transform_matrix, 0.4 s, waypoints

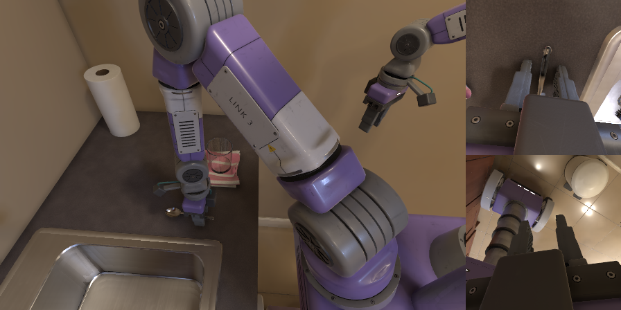R 400 -20 197, 0 1 -100, 65 -76 0, 33. L 191 424 12, 0 0 -100, -100 7 0, 32. Camera -148 309 638, 67 5 -74, 8 -100 0
right matrix: 0.764 0.645 -0.001 0.400 0.645 -0.764 0.005 -0.020 0.002 -0.005 -1.000 0.197; gripper: 0.033
left matrix: -0.067 -0.998 0.000 0.191 -0.998 0.067 0.000 0.424 0.000 0.000 -1.000 0.012; gripper: 0.032

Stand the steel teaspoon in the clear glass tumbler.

right matrix: 0.755 0.656 -0.002 0.400 0.656 -0.755 0.002 -0.020 0.000 -0.003 -1.000 0.197
left matrix: -0.067 -0.998 0.002 0.191 -0.998 0.067 0.001 0.424 -0.002 -0.002 -1.000 0.012; gripper: 0.000
